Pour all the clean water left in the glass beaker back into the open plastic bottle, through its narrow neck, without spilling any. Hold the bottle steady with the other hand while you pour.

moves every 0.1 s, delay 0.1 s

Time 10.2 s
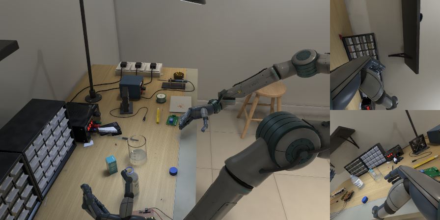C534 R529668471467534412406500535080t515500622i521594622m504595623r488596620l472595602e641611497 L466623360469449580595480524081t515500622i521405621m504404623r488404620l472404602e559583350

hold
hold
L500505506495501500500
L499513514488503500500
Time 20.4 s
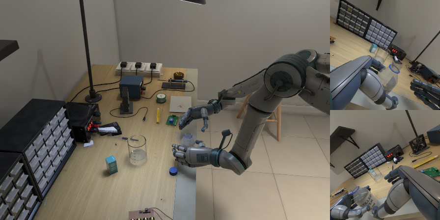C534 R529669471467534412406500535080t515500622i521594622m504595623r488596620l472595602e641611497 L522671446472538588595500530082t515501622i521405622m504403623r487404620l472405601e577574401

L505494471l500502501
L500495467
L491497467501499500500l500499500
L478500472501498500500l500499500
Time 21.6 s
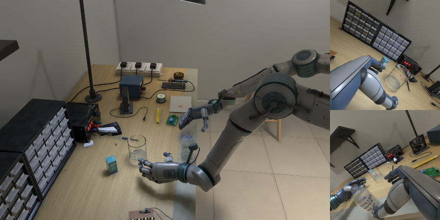C534 R529669471467534412406500535080t515500622i521594622m504595623r488596620l472595602e641611498 L486671429464534587592500539082t515501622i521405622m504403623r487404620l472404602e566583387

L481501503
L491500502
hold
hold
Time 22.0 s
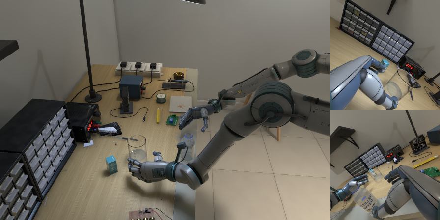C534 R529668471467534412406500535080t515500622i521594622m504595623r488596620l472595602e641611498 L481671430462534586592500540082t515501622i521405622m504403623r487404620l472404602e565586386

hold
hold
R498502494 L498503506t500506500i500494499m500495500r500494500l500496498
R497504487 L495505514
R494508477 L491508522
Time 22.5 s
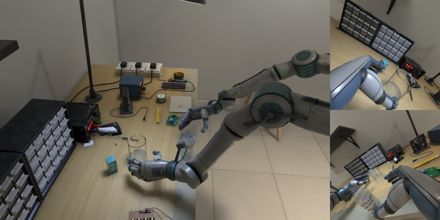C534 R529669469467534412406500535080t515500622i521594622m504595623r488596620l472595602e641611497 L480672432462534586591500540087t515504622i521402621m504401623r487400620l472402601e565587387

R492511470 L488508527500501500500
R491510468 L489508526
R491509468 L490505524
R491506471 L493503519
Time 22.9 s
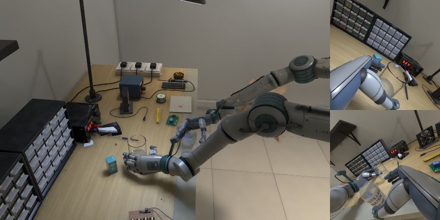C534 R525673456467534412406500535080t515500622i521594622m504595623r488596620l472595602e638615493 L475675443463534586592500539093t515507622i521399620m504399623r487398620l472401600e566595389

R492504477 L496501512
R494502483 L498501505
R496501489
R498501495 L500500500
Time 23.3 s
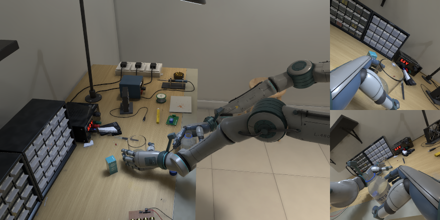C534 R522675447467534412406500535080t515500622i521594622m504595623r488596620l472595602e635618488 L474676447463535586592500539093t515507622i521399620m504399623r487398620l472401600e567600390

R500500498500500499500
R500500500
hold
Rt500504500i500495501m500495500r500496500l501496502 Lt500495500i500504501m500504500r500504500l500503502
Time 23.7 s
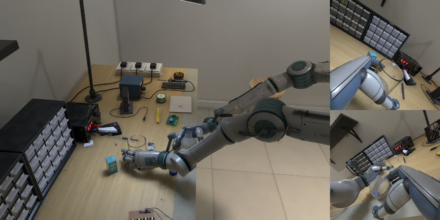C534 R522675446467534412406500535080t515500622i521594622m504595623r488596620l472595602e634618487 L474676447463535586592500540093t515507622i521399620m504399623r487398620l472401600e567600390

hold
Rt500504500i500495501m500495500r500496500 Lr500504500l500504502
Rt500504500i500496501m500495500r500496500l500496502 Lt500496500m500504500r500504500l500504502
Ri500494500m500495500r500496500l500496501 Lt500495500m500504500r500504500
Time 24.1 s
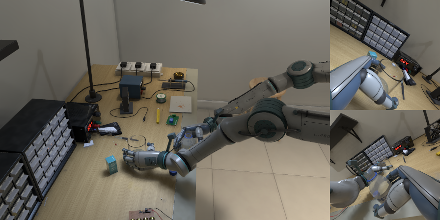C534 R522675446467534412406500535071t515504622i521589623m504590623r488592620l472591603e634618487 L474676447463534586592500540084t515502622i521403621m504402623r487402620l472404601e567600390

Rt500503500m500495500r500496500l500496501 Li500503501m500504500r500504500l500503502
Rt500503500m500495500r500496500l500497501 Lt500496500i500515502m500504500r500504500l500504502
Rt500503500i500495500m500495500r500496500l500501500 Lt500496500i500501500m500504500r500504500
Rt500503500i500493500m500495500r500496500l500501500 Li500495499m500504500r500504500l500504502
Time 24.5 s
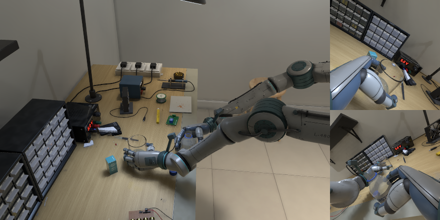C534 R522675446467534412406500535061t515508622i521584623m504584623r488587620l472587605e634618487 L473676447463534586592500540073t515497622i521411623m504407623r487407620l472409603e567600390

Rt500504500i500493500m500495500r500496500l500497501 Lt500497500m500504500r500504500l500504501
Rt500504500i500494500m500495500r500495500 Lt500497500m500504500r500504500l500504501
Rt500504500i500495500m500495500r500495500l500496501 Lt500497500i500498500m500505500r500504500l500503501
Rt500504500i500496500m500495500r500495500l500495501 Lt500501500m500505500r500504500l500499500
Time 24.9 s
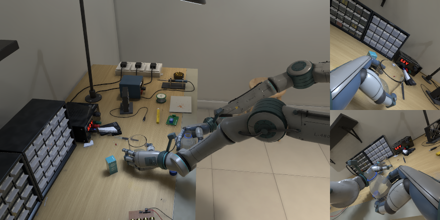C534 R522675446467534412406500535050t515512622i521576623m504578623r488581620l472584606e634618487 L474676447463534586592500540072t515494622i521402621m504412623r487412620l472414605e567600390

Rt500499500i500501500m500495500r500495500 Lt500502500m500505500r500504500l500500501
Rt500501500i499500500m500499500r500493500l500496501 Lt500501500m500500499r500499500l500499500
Rt500509499i500496500m500499500r500492500l500491501 Lt500492500i500504501m500501499r500499500l500499500
Rt501517497i500492499m500497499r500496499 Lt501484499i500508502m500503499
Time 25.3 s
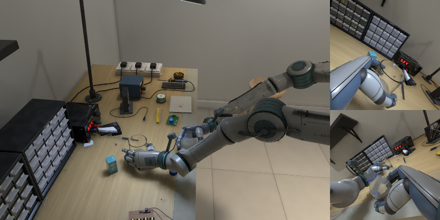C534 R522675446467534412406500535047t515512622i521574623m504575623r488575620l472578607e634618487 L473676447463534586592500540071t515494622i521402621m504415623r487414620l472413605e567600390

Rt501521496i500490499m500495499 Lt501480498i500510502m500505500
Rt500519496m500495498r500496499 L500499500t500484498m500507499r500501500
Rt500520496i500488498m500493498r500497499l500497500 L499496500t500483498i500506501m500510499r500503500l500502501
L500491499t501482498i500506501m500512499l500504501
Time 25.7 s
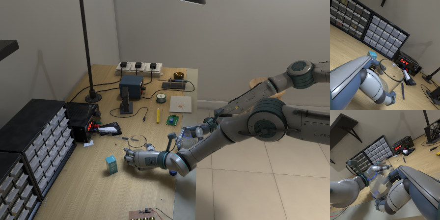C534 R522675446467534412406500535045t516515622i521574623m504574623r487575619l472571607e634618487 L473675447463535586592500540063t515490622i521409622m504415623r487413620l472413605e567600390

L503486494l500503501
L506484488500499500500m500510499r500503500
L510486478500499499500e500471499
L515490470500500498500
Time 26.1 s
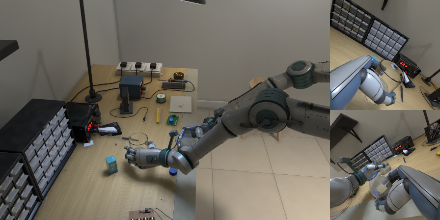C534 R522675446467534412406500535044t516514622i521573623m504574623r487575619l472570607e634618487 L475670443462535586591500541063t515491622i521409623m504416623r487415620l472416606e566593389

L521493468499499498500
L525494471499499498500
L531494479499499498500
L536493488499499497500
